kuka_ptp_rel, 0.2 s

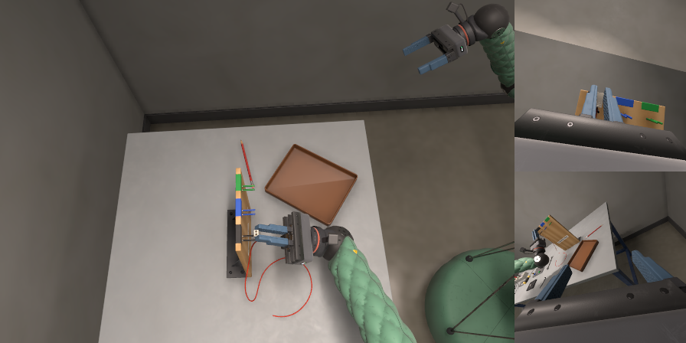R joints -4 56 48 136 -97 74 31, 542 -517 207, 87 34 -36, 19 -90 -39, 110. L joints 117 22 -126 103 -15 -94 -58, 921 40 270, 82 11 56, 13 -99 0, 13. Torso joints 458. Camera 840 308 1137, 11 -43 -90, -99 -10 -7

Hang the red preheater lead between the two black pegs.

R: PTP_REL {A1 -0.01, A2 -0.05, A3 0.06, A4 0.00, A5 0.02, A6 0.03, A7 -0.03}
L: PTP_REL {A1 -1.07, A2 0.08, A3 0.81, A4 -1.65, A5 -0.79, A6 1.25, A7 -0.24}
L: GRIP(0.0)
